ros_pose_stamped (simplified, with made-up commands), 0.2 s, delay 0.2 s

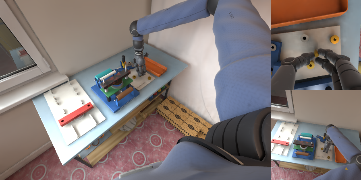R 789 -403 50, -7 -4 -100, -99 -11 7, 4, tips 0 -15 176, 15 14 178, -15 8 177. Base. Camera 127 -41 715, 59 -28 -76, -44 -90 0
pose: {position: {x: 0.7892, y: -0.4030, z: 0.0495}, orientation: {x: 0.744, y: -0.667, z: -0.013, w: 0.036}}
gripper: {position: 0.0035}
thumb: {thumb_x: 0.0000, thumb_y: -0.0147, thumb_z: 0.1763}
index: {index_x: 0.0152, index_y: 0.0144, index_z: 0.1784}
middle: {middle_x: -0.0152, middle_y: 0.0083, middle_z: 0.1769}
base: {forward: 0.0000, left: 0.0000, turn_left: 0.000}

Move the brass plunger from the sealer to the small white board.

pose: {position: {x: 0.7892, y: -0.4030, z: 0.0491}, orientation: {x: 0.744, y: -0.667, z: -0.013, w: 0.036}}
gripper: {position: 0.0126}
thumb: {thumb_x: 0.0000, thumb_y: -0.0199, thumb_z: 0.1764}
index: {index_x: 0.0152, index_y: 0.0194, index_z: 0.1786}
middle: {middle_x: -0.0152, middle_y: 0.0138, middle_z: 0.1773}
base: {forward: 0.0001, left: 0.0000, turn_left: 0.000}
